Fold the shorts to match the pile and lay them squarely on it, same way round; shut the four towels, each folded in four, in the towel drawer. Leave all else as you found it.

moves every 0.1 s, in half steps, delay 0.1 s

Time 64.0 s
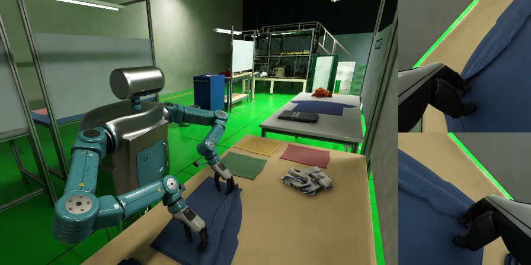C520 R491660395500600500583500444027t515526624i521567625m504568625e422596356 L523660469500600501417499556026t515474624i521433626m504433625e526597552

R517500489 L514502481
R518500488 L513500479
R519500485e507492500 L515500475
R520500484e507490500 L517500472
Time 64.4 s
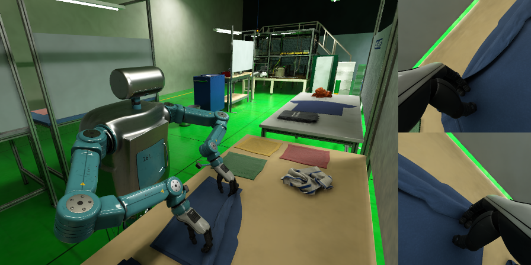C520 R495660393500600500583500444027t515526624i521567625m504568625e423596357 L526660465500600501417499556026t515474624i521433626m504433625e526597549

R521500485 L517500472
R521500485 L515500473499502498500
R523500484 L515500473
R522500483 L517500472
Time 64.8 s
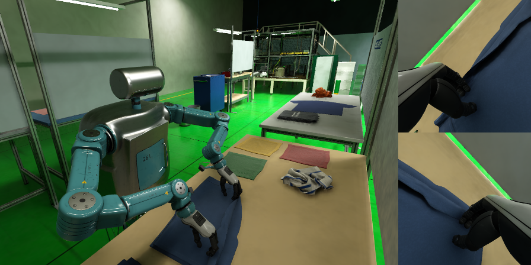C520 R499660390500600500583500444027t515526624i521567625m504568625e424595357 L530660459500600500418500557026t515474624i521433626m504433625e527598544

R522500483 L516500470
R520500484 L514500471
R521500485 L513500469e503494472
R523500484 L513500469
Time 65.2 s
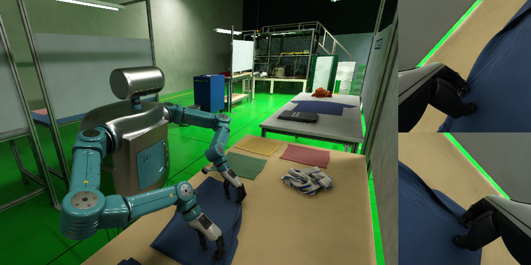C520 R504660386500600500583500444026t515526624i521567625m504568625e426595357 L533660453500600500418500557026t515474624i521433626m504433625e527598539

R523500484 L513500469
R523502484 L513500469
R523500484 L513500469
R522500483 L511500470
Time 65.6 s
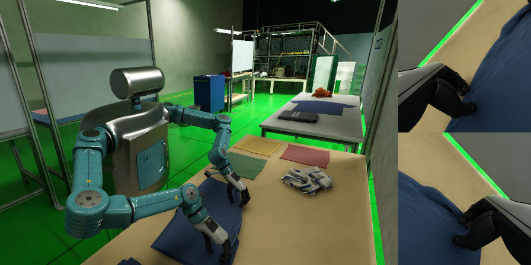C520 R509661383500600500583500444026t515526624i521566625m504568625e428595358 L536660446500600500418500557026t515474624i521433626m504433625e527597533

R522500483 L511500470
R521500485i500502500e512494504 L511500470
R520502486i500502501e512494504 L509500470
R517502486i500501500e509496503 L508500473
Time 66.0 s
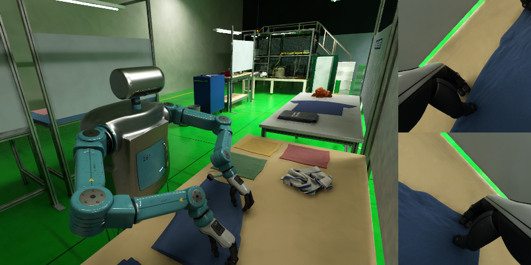C520 R514660380500600500583500444027t515526624i521567625m504568625e430594359 L538661440500600500418500557026t515474624i521433626m504433625e527598527

R515500487i500499500 L506500477
R515500490i500499500 L505500479
R513500494 L504500485
R510500493 L504500488
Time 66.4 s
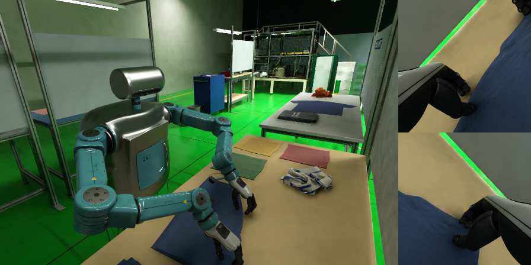C520 R517661377500600500583500444027t515526624i521567625m504568625e432594360 L540661435500600500418500557026t515474624i521433626m504433625e526598522

hold
hold
hold
R497482502500504500500t500497500i500503500m500503500 L501486502500504500500t500502500i500497500m500497500
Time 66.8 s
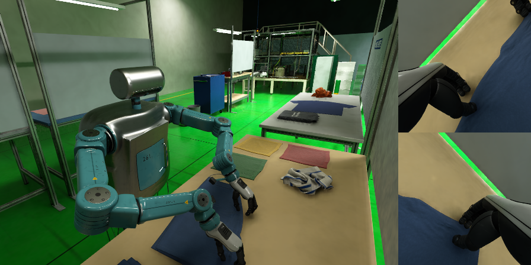C520 R518661377500600500583500444027t515526624i521567626m504568625e433594360 L540660434500600500418500557026t515474624i521433626m504433625e526598520

R496462505500508500500t500492500i500509500m500509500 L503470501500508500500t500508500i500491500m500492500
R495444511500510500500t500487500i500513500m500513500 L506454501500514500500t500513500i500486500m500487500
R492440517500512500500 L507450503500518500500t500511500m500489500e510464518
R492450527500520500500 L511452505498522501500
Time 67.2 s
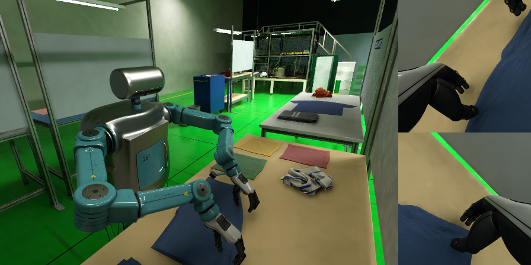C520 R517652378500600500579500439047t515516624i521578626m504578625e433591359 L541654434500600500422500563046t515483624i521422626m504423625e527595522

R491470540500530500500i500502500 L514462507500524500500
R496482554500534500500e547496523 L523476509500526500500
R501488565500534500500e559498533 L528486510500526500500
R504492577500532500500 L532490512501526502500
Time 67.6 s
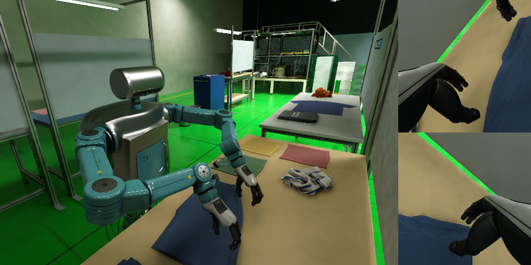C520 R515646387501600500565500424054t515513624i521581626m504581625e438589362 L544647436500600500435500576054t515487624i521419626m504418625e528589527

R508492586500532500500 L538490513501526502500
R510494590501530502500 L545492516500528500500
R511498591501528502500e573498571 L550496517499528498500
R513498593500526500500e572472574 L556496518499526498500
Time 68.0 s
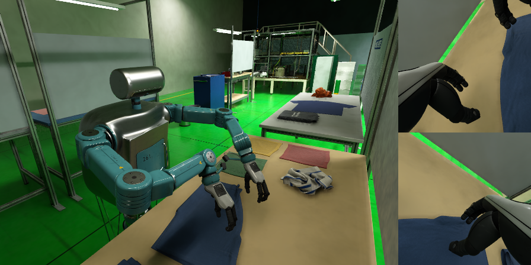C520 R517644405501600501546500411054t515512624i521581626m504581625e453591373 L553645439500600500451500587054t515487624i521418626m504418625e529588531

R513496590498524501500e568458579 L560496520500526500500
R512498581500520500500e557458577 L560498520500524500500
R512498571500516500500e544464572 L555498516500522500500
R508500558500514500500e531482559 L543500514500518500500
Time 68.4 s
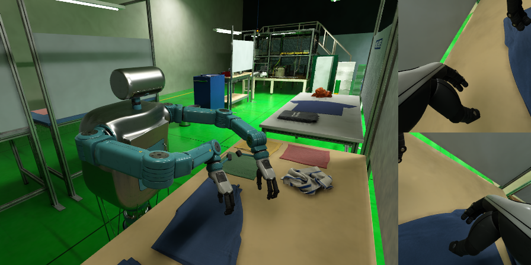C520 R520644425501600500529500404054t515512624i521581626m504581625e469582393 L566644443499600500469500595054t515487624i521418626m504418625e529589531

R506500544501510502500 L534500511500512500500
R504500524 L519502506500506500500
R501500509
hold
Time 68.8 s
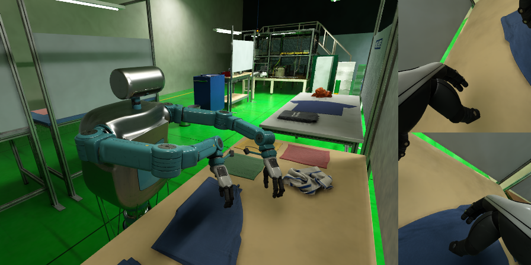C520 R521644431500600500525500403054t515512624i521581626m504581625e471582399 L571644445499600500474500597054t515487624i521418626m504418625e528590528

L500498500501500497500
hold
L500500500
hold
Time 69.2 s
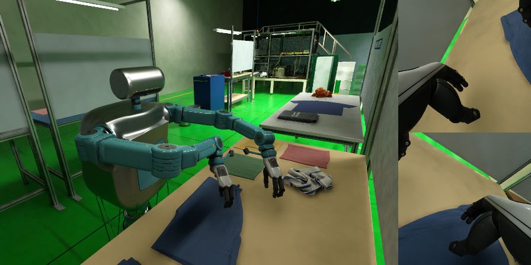C520 R520644431500600500525500403054t515512624i521581626m504581625e471582399 L571644445500600500475500597054t515487624i521418626m504418625e528590529

B498504494
B496511484
B493520472
R501500502 B491527461
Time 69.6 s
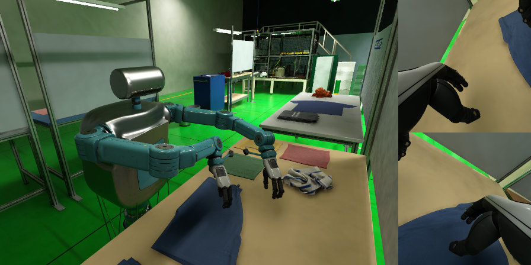C520 R519644431500600500522500402054t515512624i521581626m504581625e470582400 L570644443500600500478500597054t515487624i521418626m504418625e529590528

B488534451
B486540442
B485545435
B484550429
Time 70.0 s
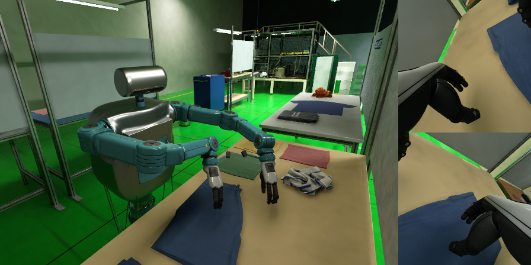C520 R511644431500600500506500400054t515512624i521581626m504581625e458582407 L562644434500600500493500600054t515487624i521418626m504418625e536590525

B484553425
B484554423
B483554422
B483553423
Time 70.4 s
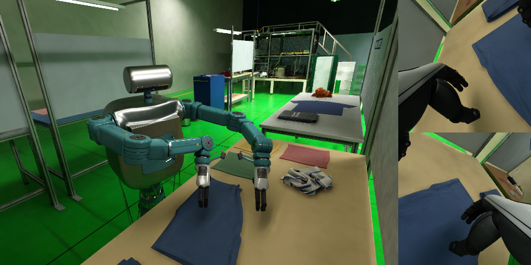C520 R499644433500600500484500401054t515512624i521581626m504581625e443582421 L551644425500600500516500599054t515487624i521418626m504418625e545590519

B484551427
B485547432
R501500498500502500500 B486543438
B488537446
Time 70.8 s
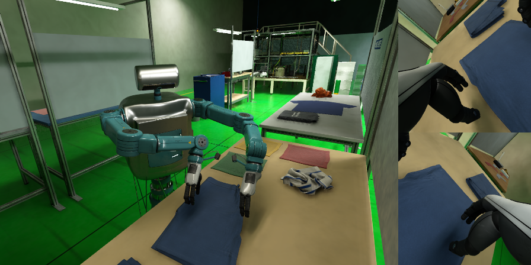C520 R489644437500600500462500407054t515512624i521581626m504581625e431582438 L537644418500600500537500593054t515487624i521418626m504418625e552590511

R500500500 B490531455
B492523466
B494516477
B497508488
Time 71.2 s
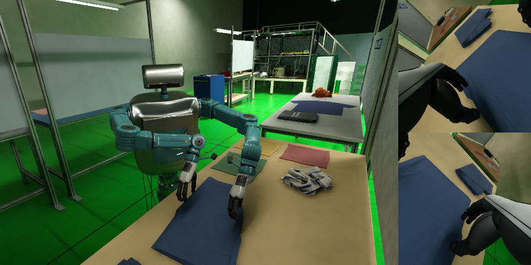C520 R483644440500600500450500413054t515512624i521581626m504581625e426582450 L529644415500600500548500587054t515487624i521418626m504418625e556590505

hold
hold
hold
hold
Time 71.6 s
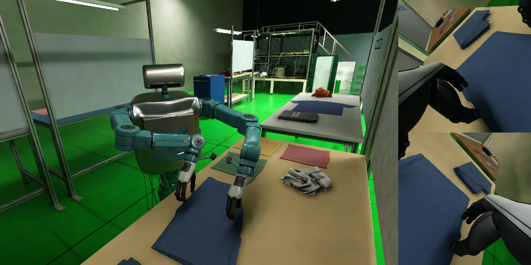C520 R483644440500600500449500414054t515512624i521581626m504581625e425582452 L528644415500600500550500587054t515487624i521418626m504418625e557590504

R500502500 L500502500
R497512495 L495512495
R492524490 L492522488
R490534488 L491532486
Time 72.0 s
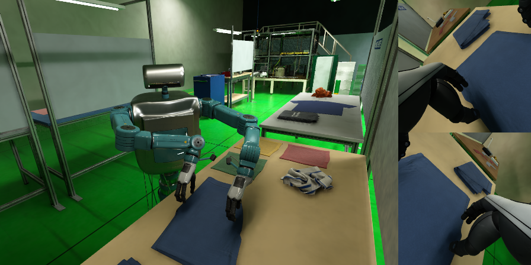C520 R482646440500600500449500414054t515512624i521581626m504581625e424584452 L527646414500600500550500587054t515487624i521418626m504418625e555591503

R490540488 L491540486
R493544493 L492544490500502500500
R495544495 L495544493
R498540498 L496538497
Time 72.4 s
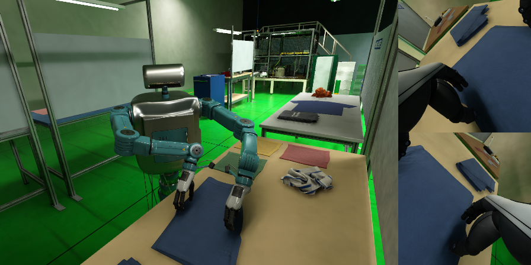C520 R480655438500600500449500414054t515512624i521581626m504581625e423589452 L526655412500600500550500586054t515487624i521418626m504418625e550596501

R500530500 L500532500
R500518500 L500518500
R500506500
hold
